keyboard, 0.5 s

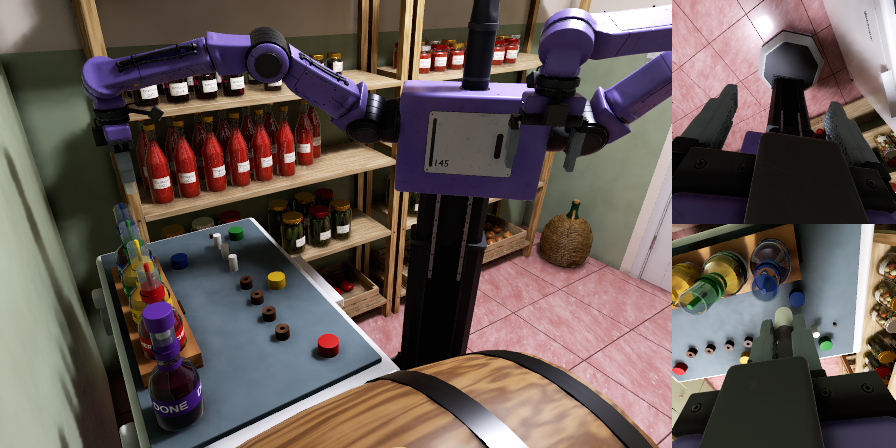R -474 373 941, 0 100 1, -49 0 87, 20. L 374 283 777, 0 100 0, -98 0 18, 94. Base. Camera 1522, 0 47 88, 100 0 0

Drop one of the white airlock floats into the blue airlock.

R> a7 f14 s13 q1 x4
